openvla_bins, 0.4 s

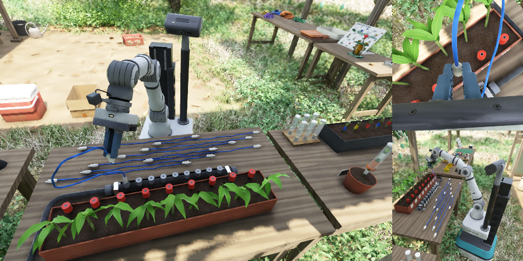R -243 65 572, -18 98 6, -96 -19 23, 12. Base. Camera 726, 6 -77 -64

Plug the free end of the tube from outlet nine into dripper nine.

127 179 160 109 105 133 1 128 128 128
